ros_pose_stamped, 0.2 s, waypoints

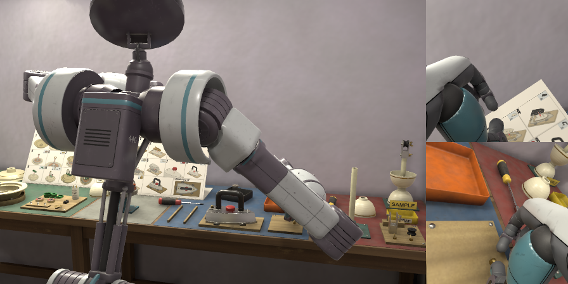R 692 -337 25, -1 0 -100, 85 -53 -1, 7, tips 24 38 133, 27 78 135, 9 54 93. L 848 246 342, 36 2 -93, -93 -4 -36, 5, tips 25 -40 134, 26 -77 136, 9 -54 92. Base. Camera -988 -625 677, 92 35 -20, 35 -93 0
right_pose: {position: {x: 0.6919, y: -0.3371, z: 0.0251}, orientation: {x: -0.875, y: -0.485, z: 0.002, w: 0.002}}
right_gripper: {position: 0.0072}
right_thumb: {thumb_x: 0.0242, thumb_y: 0.0384, thumb_z: 0.1332}
right_index: {index_x: 0.0266, index_y: 0.0777, index_z: 0.1352}
right_middle: {middle_x: 0.0087, middle_y: 0.0543, middle_z: 0.0931}
left_pose: {position: {x: 0.8485, y: 0.2458, z: 0.3421}, orientation: {x: -0.710, y: 0.680, z: -0.128, w: 0.134}}
left_gripper: {position: 0.0054}
left_thumb: {thumb_x: 0.0246, thumb_y: -0.0398, thumb_z: 0.1335}
left_index: {index_x: 0.0265, index_y: -0.0769, index_z: 0.1358}
left_middle: {middle_x: 0.0087, middle_y: -0.0543, middle_z: 0.0924}
base: {forward: 0.0000, left: 0.0000, turn_left: 0.000}

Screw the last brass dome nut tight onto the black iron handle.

right_pose: {position: {x: 0.6943, y: -0.3338, z: 0.0110}, orientation: {x: -0.884, y: -0.467, z: 0.001, w: -0.003}}
right_gripper: {position: 0.0075}
right_thumb: {thumb_x: 0.0242, thumb_y: 0.0382, thumb_z: 0.1333}
right_index: {index_x: 0.0266, index_y: 0.0779, index_z: 0.1353}
right_middle: {middle_x: 0.0087, middle_y: 0.0545, middle_z: 0.0931}
left_pose: {position: {x: 0.8486, y: 0.2459, z: 0.3432}, orientation: {x: -0.709, y: 0.681, z: -0.128, w: 0.134}}
left_gripper: {position: 0.0051}
left_thumb: {thumb_x: 0.0246, thumb_y: -0.0391, thumb_z: 0.1338}
left_index: {index_x: 0.0265, index_y: -0.0767, index_z: 0.1357}
left_middle: {middle_x: 0.0087, middle_y: -0.0544, middle_z: 0.0918}
